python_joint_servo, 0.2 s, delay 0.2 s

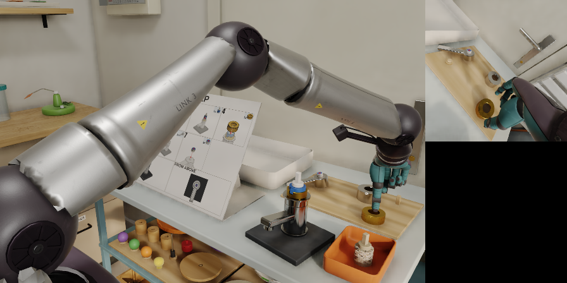R joints 3 68 -34 53 71 46 -66, 769 -138 67, 0 1 -100, 97 25 0, 43, tips 15 9 127, 16 86 128, 5 49 100, -10 41 66, -21 39 59. Torso joints 680. Base. Camera -39 -345 462, 71 62 -32, 66 -75 -1
arm.servo_j([0.044, 1.179, -0.590, 0.922, 1.235, 0.806, -1.159])
arm.gripper.move(0.043)
arm.move_thumb(0.015, 0.009, 0.127)
arm.move_index(0.016, 0.086, 0.128)
arm.move_middle(0.005, 0.049, 0.100)
arm.move_ring(-0.010, 0.041, 0.066)
arm.move_little(-0.021, 0.039, 0.059)
torso.move(0.680)
base.move(0.000, 0.000, 0.000)

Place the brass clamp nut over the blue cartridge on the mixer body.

arm.gripper.move(0.096)
arm.move_thumb(0.015, -0.012, 0.124)
arm.move_index(0.024, 0.106, 0.125)
arm.move_middle(0.006, 0.107, 0.126)
